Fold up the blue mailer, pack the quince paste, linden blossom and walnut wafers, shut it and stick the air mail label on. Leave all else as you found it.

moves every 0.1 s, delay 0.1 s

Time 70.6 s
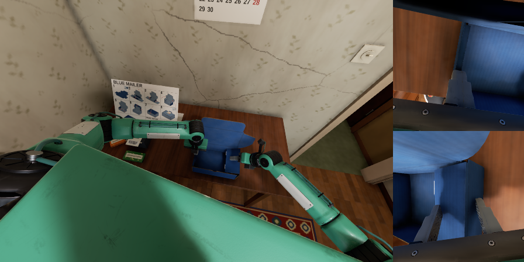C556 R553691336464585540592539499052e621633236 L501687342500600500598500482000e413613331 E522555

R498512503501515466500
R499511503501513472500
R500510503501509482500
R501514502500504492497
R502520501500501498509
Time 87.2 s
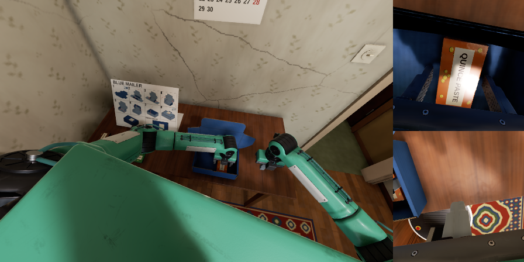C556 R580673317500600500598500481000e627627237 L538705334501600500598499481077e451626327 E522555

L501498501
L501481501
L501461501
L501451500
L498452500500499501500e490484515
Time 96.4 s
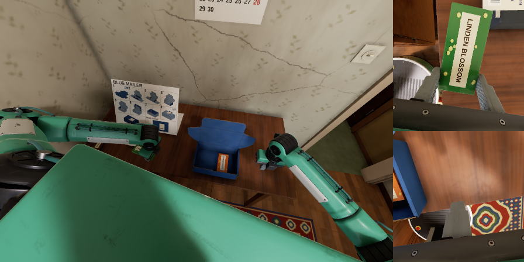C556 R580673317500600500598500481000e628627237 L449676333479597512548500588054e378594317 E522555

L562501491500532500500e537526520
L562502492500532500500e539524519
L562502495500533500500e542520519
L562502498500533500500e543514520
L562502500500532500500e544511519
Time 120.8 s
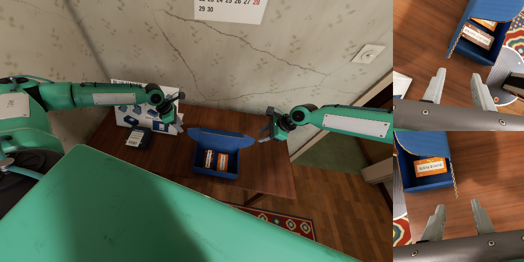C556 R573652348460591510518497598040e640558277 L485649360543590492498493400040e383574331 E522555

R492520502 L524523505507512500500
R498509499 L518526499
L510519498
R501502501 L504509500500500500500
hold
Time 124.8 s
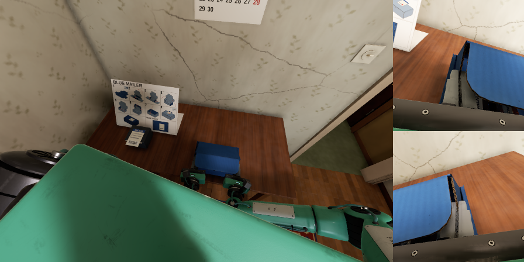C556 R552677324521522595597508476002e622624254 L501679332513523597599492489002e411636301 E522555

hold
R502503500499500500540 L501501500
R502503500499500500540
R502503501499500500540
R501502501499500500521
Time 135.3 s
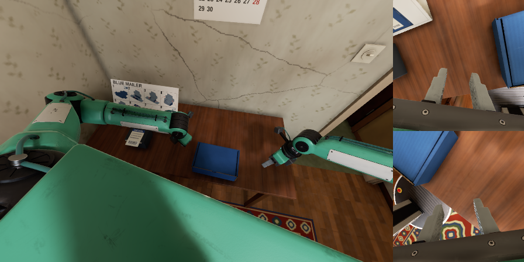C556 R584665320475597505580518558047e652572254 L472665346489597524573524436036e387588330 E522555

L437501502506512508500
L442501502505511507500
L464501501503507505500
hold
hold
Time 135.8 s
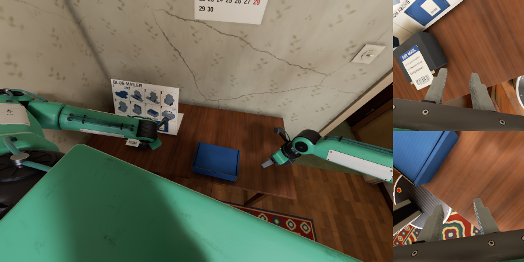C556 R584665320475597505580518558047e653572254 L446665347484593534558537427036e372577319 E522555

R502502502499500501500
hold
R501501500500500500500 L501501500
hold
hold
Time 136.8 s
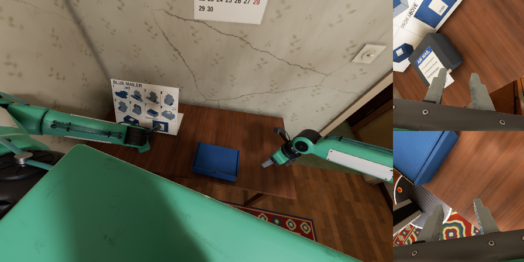C556 R584665320475597505580518558047e653572254 L431668348487587548532549419036e362569307 E522555

L459513508510525510500
L463517510509525509500
L468520510508522508500
L481514506505513505500
L495505502502505502500
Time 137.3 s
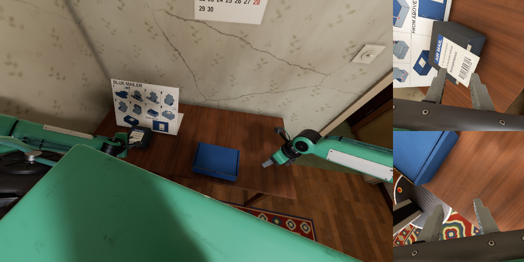C556 R584665320475597505580518558047e653572254 L411676352498576565488564424036e357563299 E522555

hold
L502500501
hold
hold
hold
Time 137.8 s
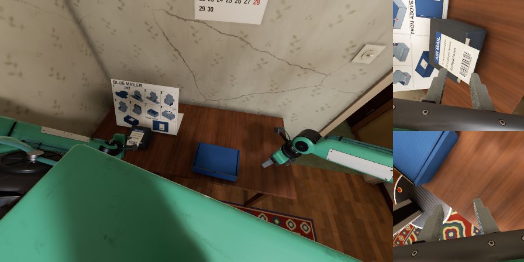C556 R584665320475597505580518558047e653572254 L410676353499576565486564425036e357562299 E522555

L501500501
hold
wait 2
L498514500
L496526500500499500500
L497526502
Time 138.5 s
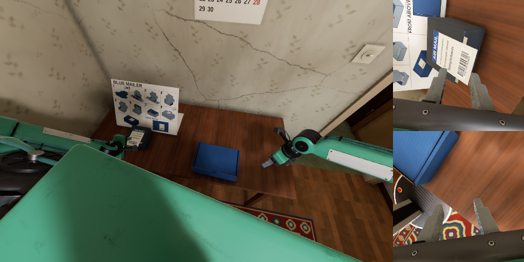C556 R584665320475597505580518558047e653572254 L409681353499576565486565425036e358565301 E522555

L500518504
L502509507
L504503511
L504501512
L503500511
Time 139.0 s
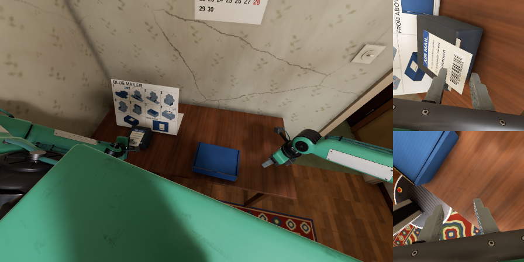C556 R584665320475597505580518558047e653572254 L409686357499576565487565425036e360569304 E522555

L502497508
L502494504
L501493501
L501493500
hold
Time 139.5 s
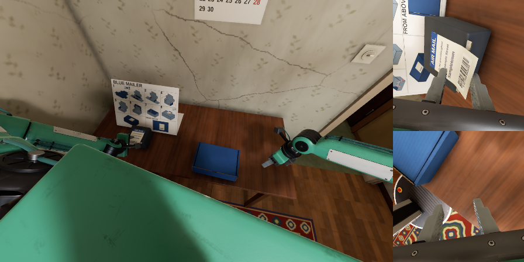C556 R584665320475597505580518558047e653572254 L409683358499576565487565425036e360568303 E522555

L502499501
hold
hold
L501501500500500500494
hold
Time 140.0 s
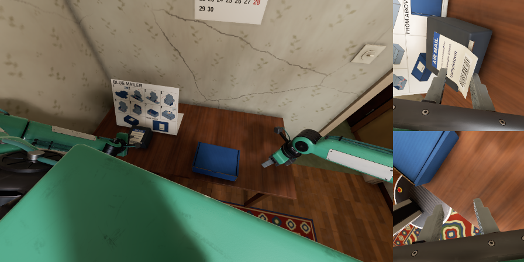C556 R584665320475597505580518558047e653572254 L410682358499576565487565425032e360567303 E522555

L501501500500500500494
L501501501500500500494
L501501501500500500494
L502501501500500500494
L502501500499500500494
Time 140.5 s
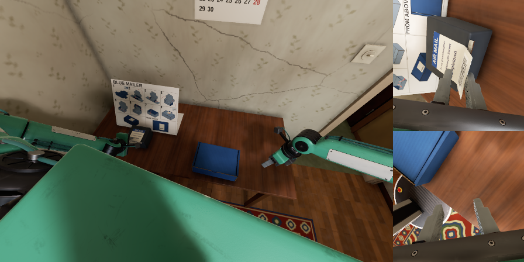C556 R584665320475597505580518558047e653572254 L410683359499576565487565425018e360567303 E522555

L501501500499500500494
L501500501500500501495
L501500501500500501496
L502501501500500500497
hold
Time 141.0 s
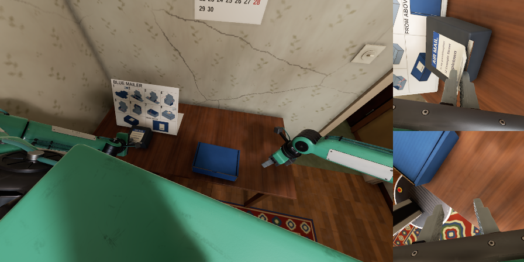C556 R584665320475597505580518558047e653572254 L410682358499576565487564424002e360567303 E522555

L501501500500500500497
hold
L501499501
L502494504
L503487508
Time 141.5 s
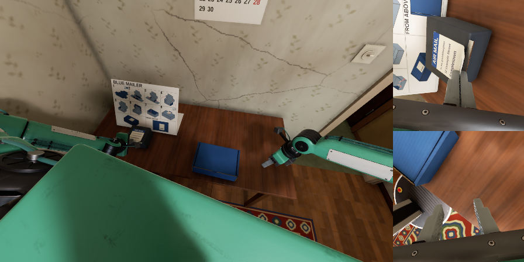C556 R584665320475597505580518558047e653572254 L410681358499576565487564424000e359567302 E522555

L503481511
L503478512
L504474512
L504473512
L503483508
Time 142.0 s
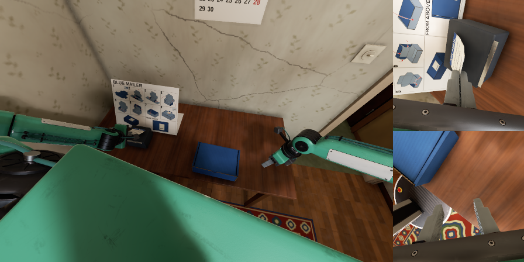C556 R584665320475597505580518558047e653572254 L411669364499576565487564424000e357560298 E522555

L501494503
hold
hold
hold
hold
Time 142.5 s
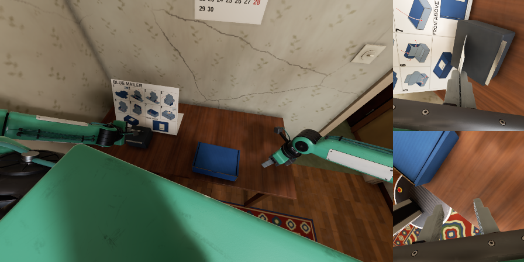C556 R584665320475597505580518558047e653572254 L411667365499576565487564424000e357559298 E522555

hold
L502502500
hold
hold
hold
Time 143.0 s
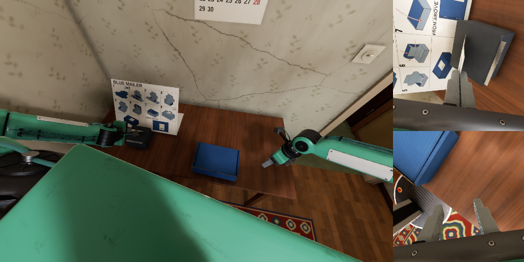C556 R584665320475597505580518558047e653572254 L411667365499576565487564424000e357560298 E522555

R501502501500500500460 L512486506
R501502501500500500460 L525473509
R502502500500500500465 L543478504500501500500
L557491496
L564497493e520526531
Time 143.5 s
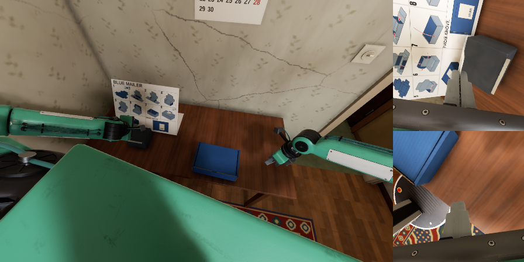C556 R584665320475597505580518558000e653572254 L427659366500576565486564425000e359564303 E522555

L564498492e524525535
L564498491501501500500e529526536
L563499488
L562500486
L562501483500501500500
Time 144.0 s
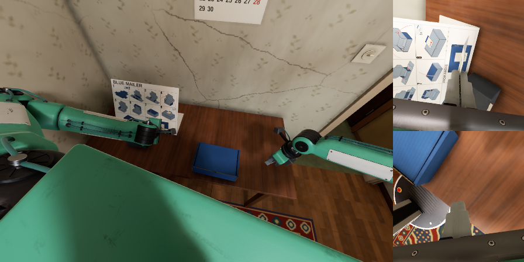C556 R584665320475597505580518558000e653572254 L461658360500576565485565425000e377580323 E522555

L561502481
R499502503499500501500 L561503479e549530526
R487506511497501505500 L560503479e553529523
R474510521495502509500 L560503479500501500500e555528518
R468512525494503512500 L560504479e557528514
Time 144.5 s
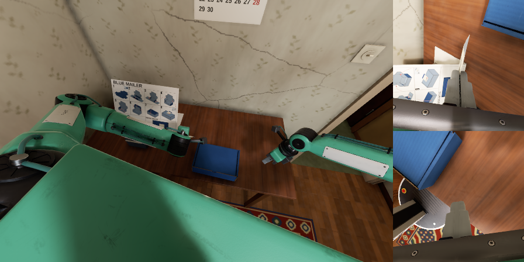C556 R578667325468595501579526555000e649576259 L492659349501576565484565425000e406598337 E522555

R468511526494503512500 L560502479e559525510
R468511525494503512500 L559502478e559523505
R468510525494503511500 L560503477500501500500e559521501
R468511524494503511500 L559504478e559518497
R469511524494503511500 L556503479499501500500e555515494
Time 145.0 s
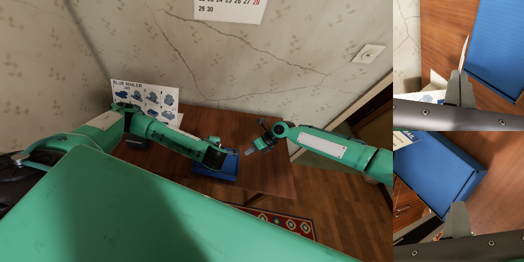C556 R560672338449586492574548547000e636588272 L524659337502576565483565426000e440611339 E522555

R481507515496502507500 L535502487
L513502496
R501501501
hold
hold
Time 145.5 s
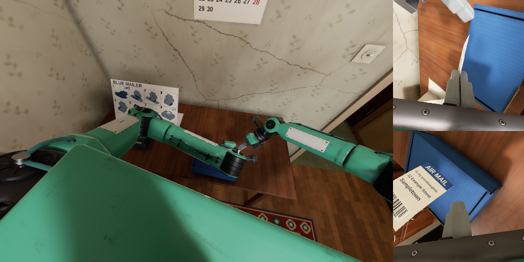C556 R555673341444582490572554544000e632592275 L533660334502576565483564425000e449613338 E522555

hold
R503502500
R503502500 L501502501
L501502501
hold
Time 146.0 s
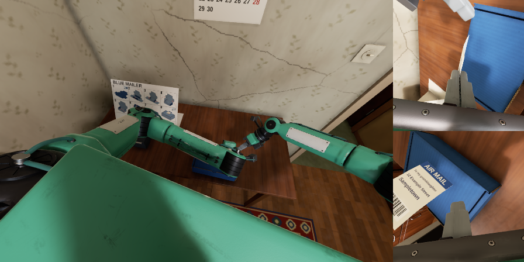C556 R555674341444582490572554544000e632592275 L533660334502576565483564425000e449613338 E522555

hold
L503513500
L504523497
L501526490
L498524485
L497524484
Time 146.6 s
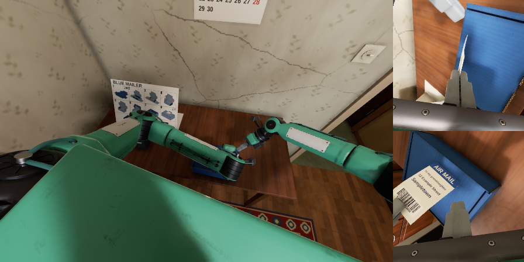C556 R555674341444582490572554544000e632592274 L533668331502576565483564425000e449618334 E522555

R499502501 L498525485
R487506504 L499524489e498507494
R475511507 L500522493500501500500
R468513508 L500518498
R467513508e477507517 L500514500500500500500
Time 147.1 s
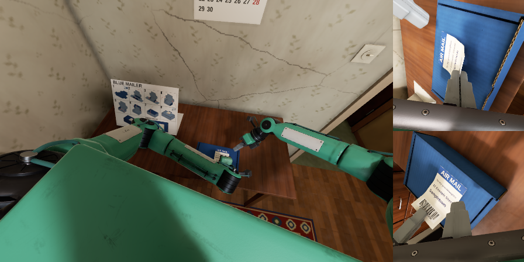C556 R547676343444582490572554544000e625595279 L531680325503576565482564426000e450622330 E522555

R468512507e477506516 L501508501
R471511507e477506515
R483508505
hold
R501501501
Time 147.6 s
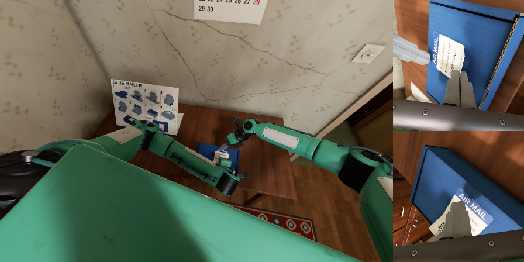C556 R534681346444582490572554544000e617597284 L532682325502576565483565426000e450623329 E522555

R501501500
hold
hold
hold
R500501500 L501501500
hold
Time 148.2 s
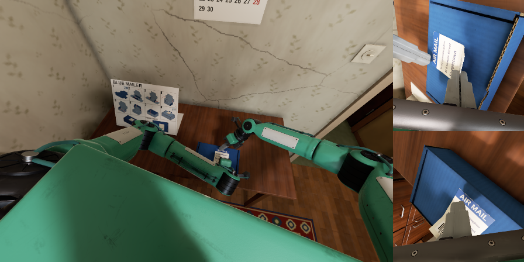C556 R533681346444582490572554544000e617597284 L532682325502576565483565426000e450623330 E522555

hold
hold
R501507500 L501501500500500500514
R501513500
R501516499
R501514499
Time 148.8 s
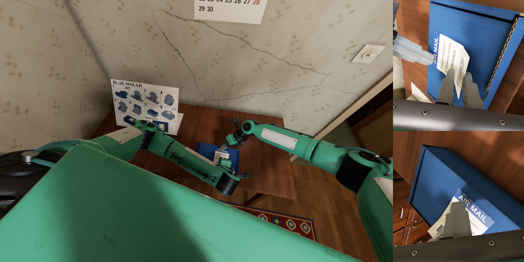C556 R533684345444582490572554544000e615600284 L531682325503576565483565426014e450623330 E522555

R502509500
L502501500
L502498498
L500492493
L494482487
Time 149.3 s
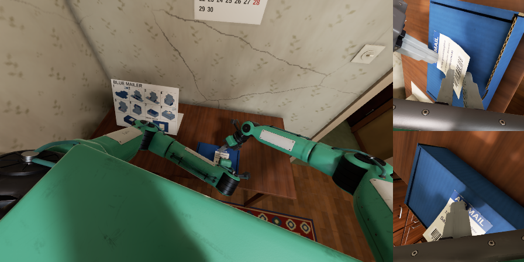C556 R533685346443582490571555544000e615601284 L532681324503576565483565426014e450623330 E522555

R502506500 L485475486
R501500499 L469478497e470489510
R500493495 L453486511e451482513
R497490483 L446489518e440477512
R494493473 L445489518e437474508
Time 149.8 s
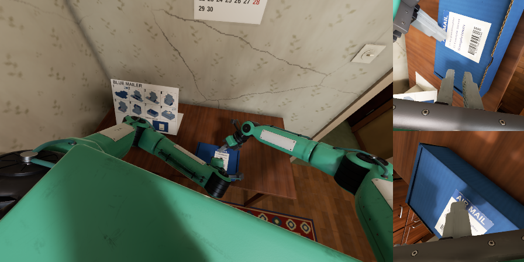C556 R533683343444582491572554543000e618598283 L515670323503576565483565426014e432616333 E522555

R496502476 L445489517e436471504
R499509488 L446489518e435467499
R501514496 L446489519e434463494
R501515500 L449491517e438463490
R501511500 L469495510
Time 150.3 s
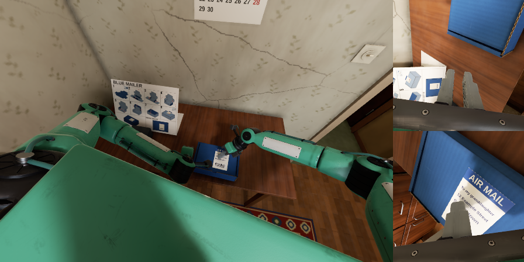C556 R531685335444582490572554544000e621600280 L485663332503576565483565426014e400599332 E522555

R501507501 L491499504
R501499500
R501492498e504490503 L503502502
R497489486e509488500
R494492474e512490496
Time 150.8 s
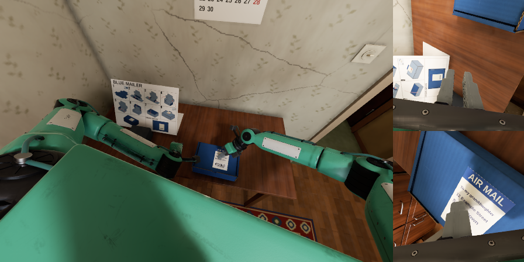C556 R531683334444582491572554543000e623597280 L480662333503576565483565426014e397597331 E522555

R495502477e507497496
R499509488e500502498
R500514496e495506500
R501515500e494506501
R501511500
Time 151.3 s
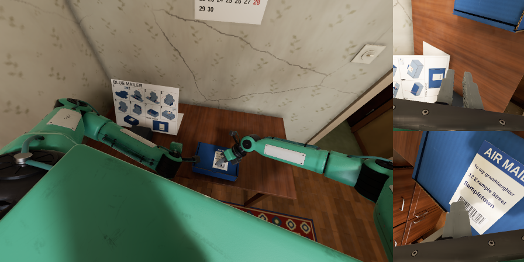C556 R529685326444582490572554544000e624599278 L480662333503576565483565426014e397597332 E522555

R501505501
R501497501500500500500
R501486501
R501473501
R501468500e509478505
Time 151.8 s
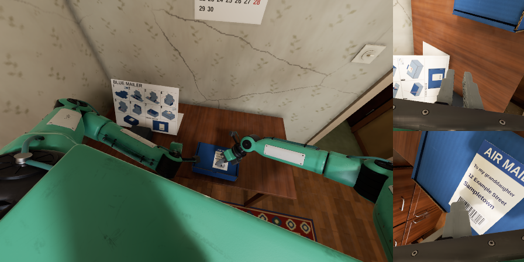C556 R529681326444582490572554544000e626595278 L480662333503576565483565426014e397597332 E522555

R501479501
R501494501
hold
hold
R524496493500500500540 L494496502500500500540
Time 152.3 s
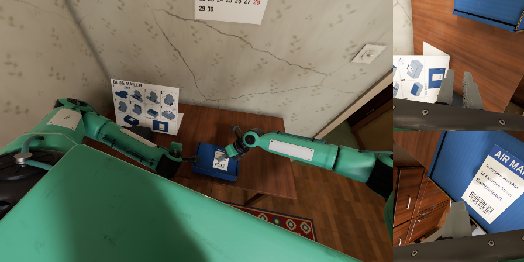C556 R529674326444582491572554544000e628591279 L480662333503576565483565426014e397597332 E522555

R546490486500500500540 L487491504500500500540
R556487483500500501540e536482468 L485489504500500500540
R555487483500500501540 L487490504500500500522
R555488484500500500524 L491495504
R554488484
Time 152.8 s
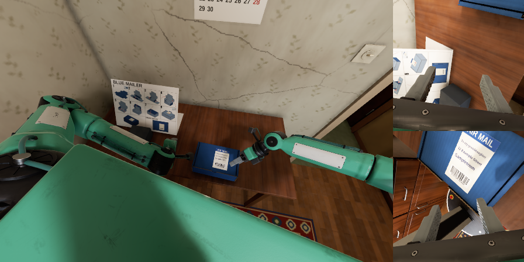C556 R553667319443582491572554544070e646584261 L473657335503576565483565426070e388591329 E522555

R554488484e524482465
R551489485e520482468
R532494490
hold
R501502501
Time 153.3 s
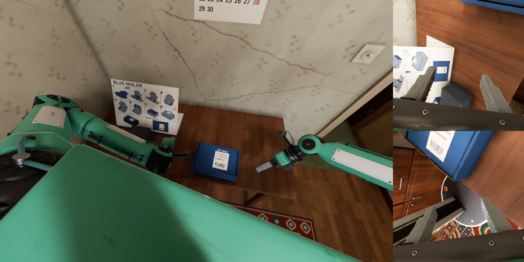C556 R575661312443582491572554544070e654578247 L472657335503576565483565426070e388591329 E522555

hold
hold
hold
hold
hold
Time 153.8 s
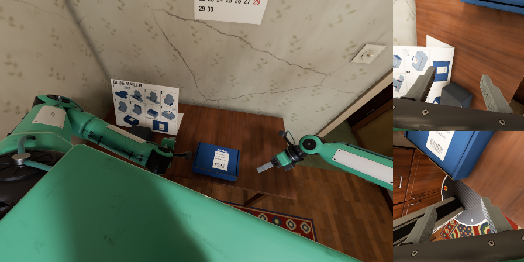C556 R575661312443582491572554544070e654578247 L472657335503576565483565426070e388591329 E522555

hold
hold
hold
hold
hold
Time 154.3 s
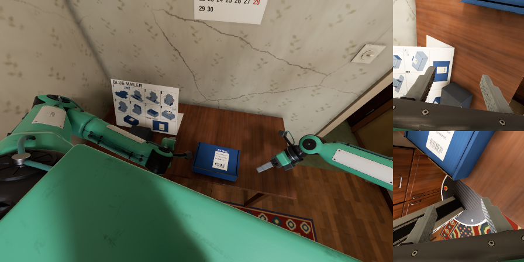C556 R575662312443582491572554544070e654578247 L472657335503576565483565426070e388591329 E522555

hold
hold
hold
hold
hold
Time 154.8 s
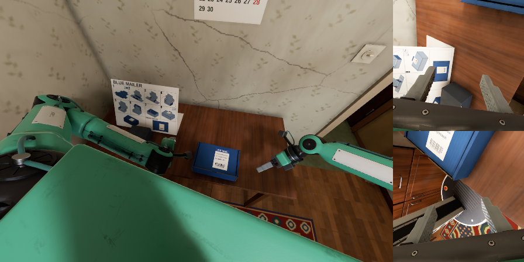C556 R575662312443582491572554544070e654578247 L472657335503576565483565426070e388591329 E522555

done
